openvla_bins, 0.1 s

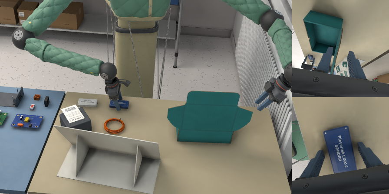R -140 32 1983, 22 76 61, -6 63 -77, 76. L 495 33 1641, -54 63 56, -2 65 -76, 34. Base. Camera 2147, 4 -78 -63

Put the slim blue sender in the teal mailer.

128 128 128 128 129 129 175 128 128 128 128 128 128 78 128 128 128
